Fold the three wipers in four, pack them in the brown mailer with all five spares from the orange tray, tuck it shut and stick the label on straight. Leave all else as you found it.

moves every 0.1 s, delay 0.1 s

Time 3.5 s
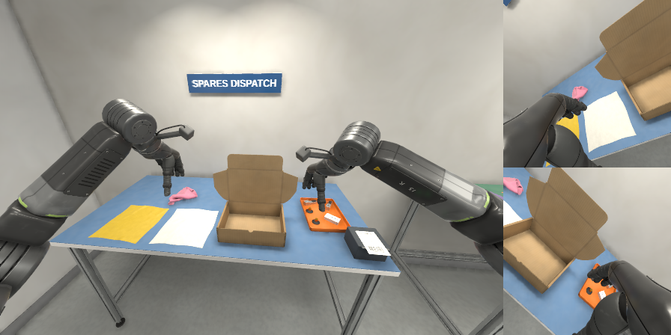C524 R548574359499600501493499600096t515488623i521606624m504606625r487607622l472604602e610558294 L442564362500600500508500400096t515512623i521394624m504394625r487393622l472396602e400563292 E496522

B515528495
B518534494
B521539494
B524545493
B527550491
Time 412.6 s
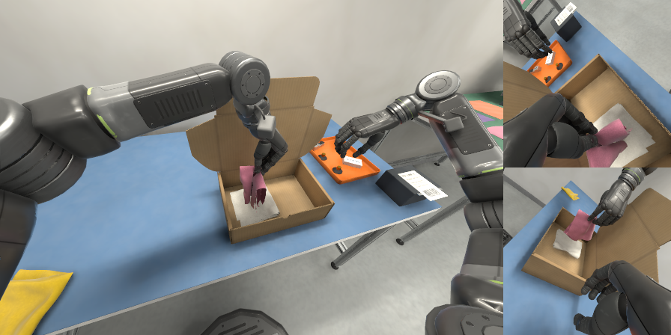C545 R579580348489599505401490492030t515524625i521569625m504569625r488570622l472572609e622568284 L511578327474596498408474472000t516459625i523448626m503453625r487453621l473451609e434535284 E483536

L518499504503500491500e505504502
L519499504503500491500
L519499504503500490500
L519499504503500490500
L519499505503500490500
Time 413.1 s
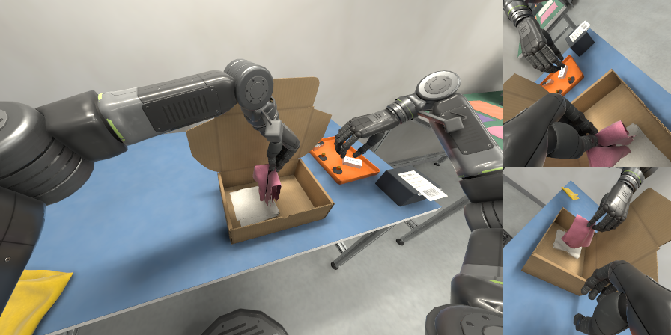C544 R579580348489599505401490492030t515524625i521569625m504569625r488570622l472572609e622568285 L520578330489599502405490471000t516459625i523448626m503454625r487453621l473451609e435537285 E483536

L519499505503500491500
L519499505503499491500e507504502
L520499504503499490500e507498501
L521502505504500490500e506503501
L522506505504500490500e508512503
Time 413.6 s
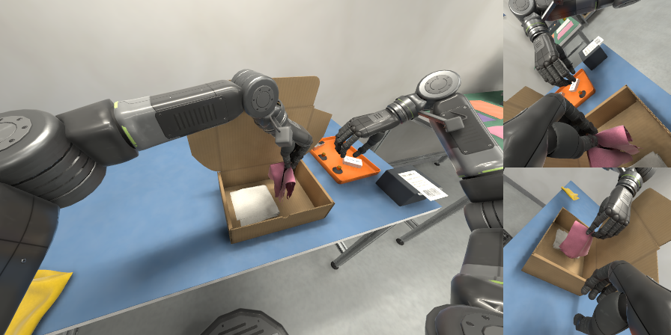C545 R579580348489599505401490492030t515524625i521569625m504569625r488570622l472572609e622568284 L531578333505600507405507470000t516460625i523448626m503454625r487453621l473451609e438539285 E483536

L520511505503500490500e508517504
L517512504502500491500
L509515502502500493500
L502517500502500494500
L495519498502500496500
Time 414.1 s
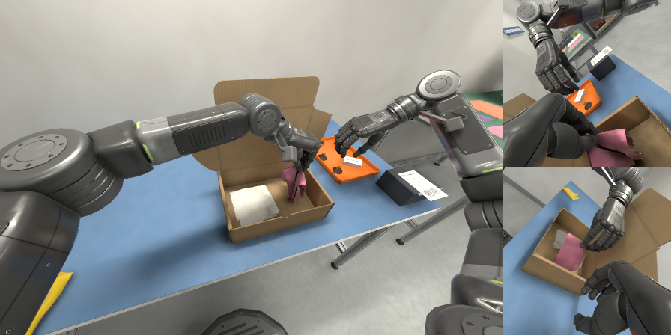C545 R579580348489599505401490492030t515524625i521569625m504569625r488570622l472572609e622568284 L540584335519598511407521471000t516460625i523448626m503454625r487453621l473451609e440546287 E483536

L491519496501500497500
L487515494
L482511494
L479507493
L477507492
